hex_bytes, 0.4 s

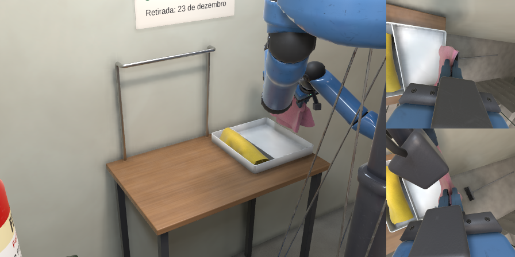R 416 682 1524, 4 78 62, 91 -29 31, 10. L 344 684 1649, 18 91 36, 85 -33 40, 7. Base. Camera 1693, 0 46 89, 100 0 0

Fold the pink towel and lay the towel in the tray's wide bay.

800800800800800800F20800800800800800800EF080176F800
